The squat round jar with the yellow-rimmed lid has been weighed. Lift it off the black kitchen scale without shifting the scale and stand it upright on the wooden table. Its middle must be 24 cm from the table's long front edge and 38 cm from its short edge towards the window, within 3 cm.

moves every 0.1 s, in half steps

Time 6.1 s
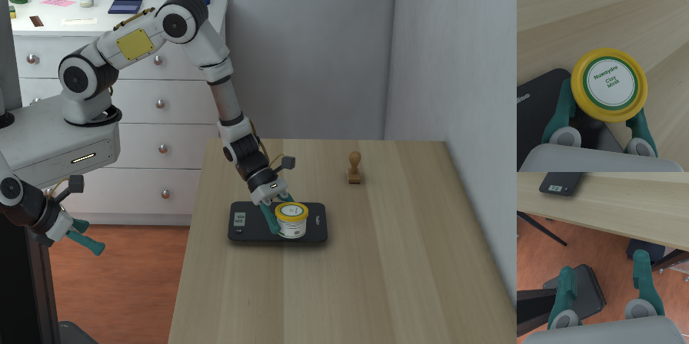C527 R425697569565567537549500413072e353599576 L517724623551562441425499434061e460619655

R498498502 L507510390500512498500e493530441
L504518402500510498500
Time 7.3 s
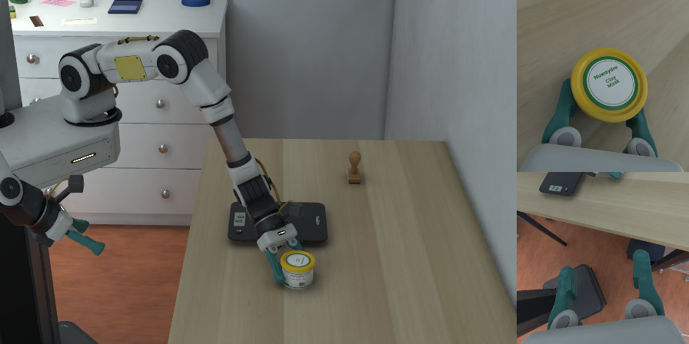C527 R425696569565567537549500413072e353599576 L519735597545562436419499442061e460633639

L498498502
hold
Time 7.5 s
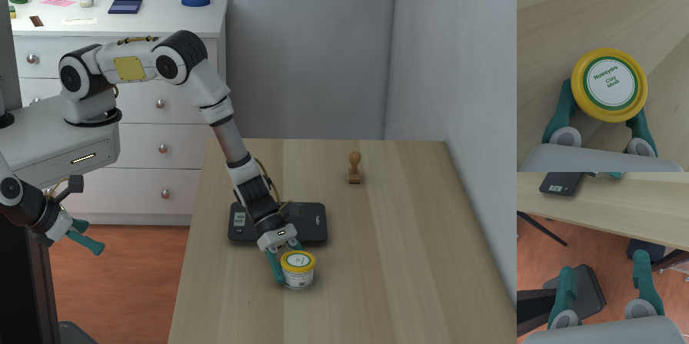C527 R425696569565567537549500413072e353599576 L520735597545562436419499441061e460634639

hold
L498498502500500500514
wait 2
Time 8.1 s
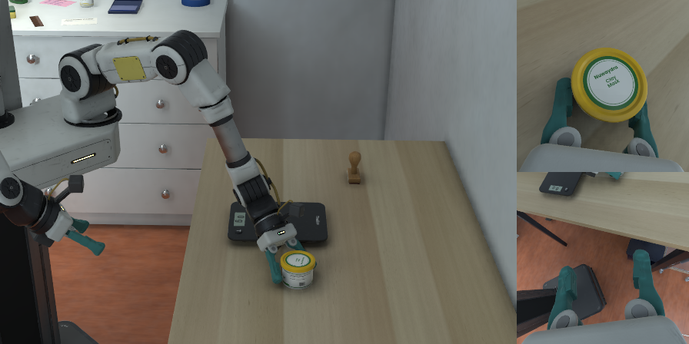C527 R425696569565567537549500413072e353599576 L519735597545562436419499441072e460633639

hold
L495494505
L488488515
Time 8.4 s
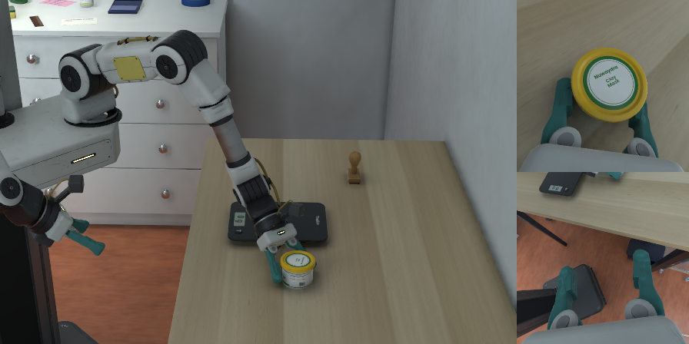C527 R425697569565567537549500413072e353599576 L519735597545562436419499441072e460633639

L479476528
L471460539
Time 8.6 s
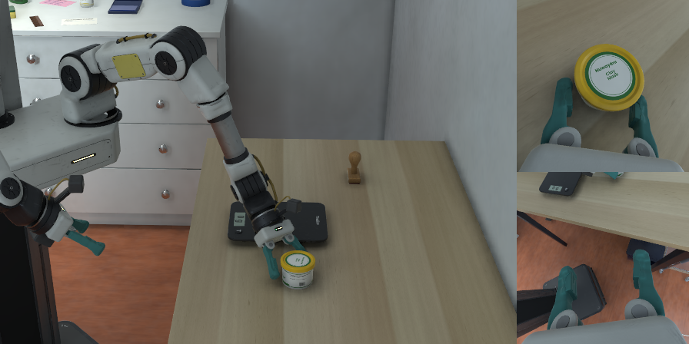C527 R425697569565567537549500413072e353599576 L517733600545562436419499441072e459630640

L468442547
L468426547
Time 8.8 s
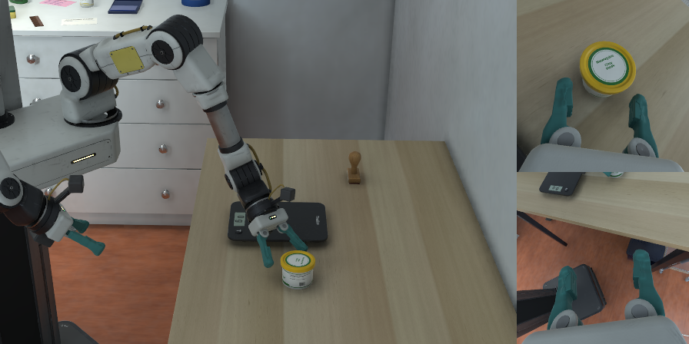C527 R425697569565566537549500413072e353599576 L514728605546562436419499441072e457625641

L473422537
L483432524
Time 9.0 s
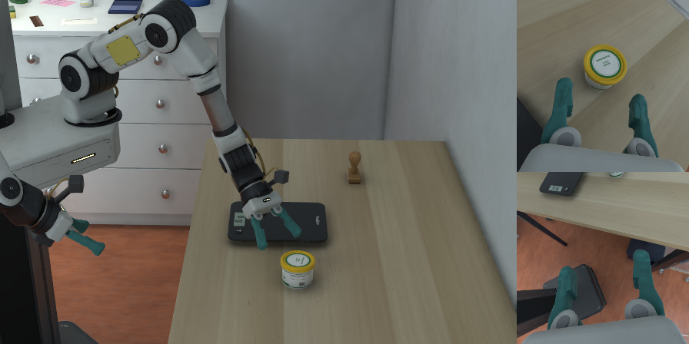C527 R425696569565566537549500413072e353599576 L511720609546562436419499441072e454617644

L490452513
hold
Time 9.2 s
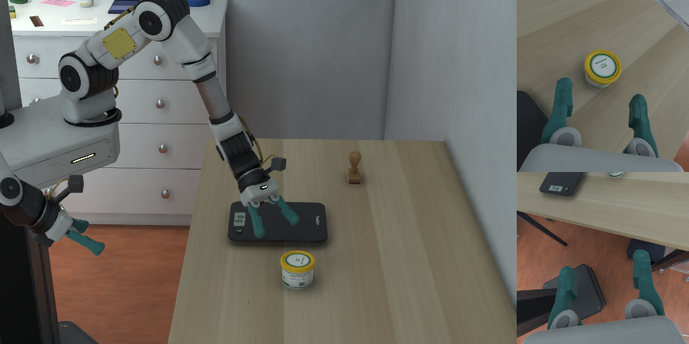C527 R425696569565566537549500413072e353599576 L510715610546562436419499441072e451613646

L498492502
hold
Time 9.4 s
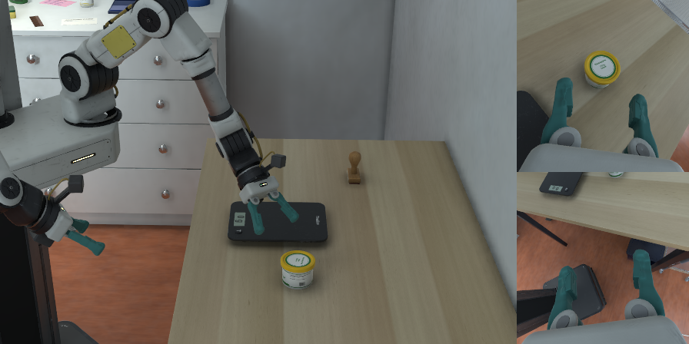C527 R425697569565567537549500413072e353599576 L510714610546562436419499441072e451612646

hold
hold
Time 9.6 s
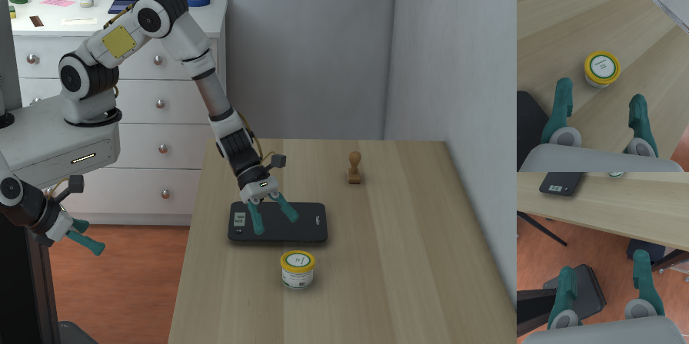C527 R425697569565567537549500413072e353599576 L510714610545562436419499441072e451612646

hold
hold
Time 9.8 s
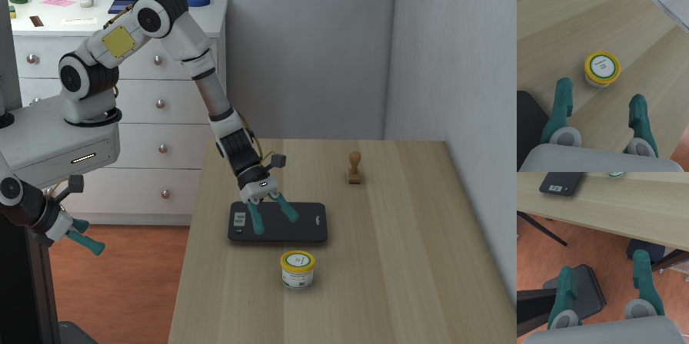C527 R425696569565567537549500413072e353599576 L510714610545562436419499441072e451612646

hold
hold
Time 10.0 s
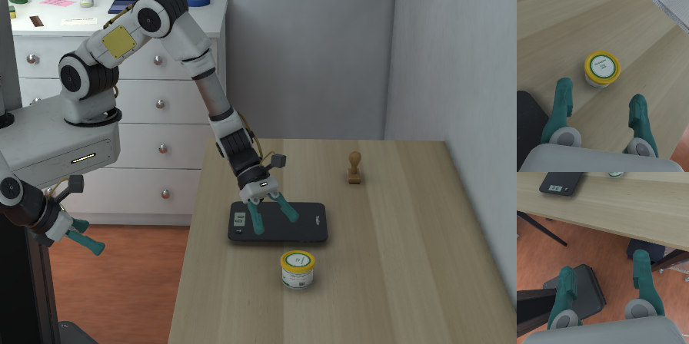C527 R425696569565567537549500413072e353599576 L510714610545562436419499441072e451612646

hold
hold
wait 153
done
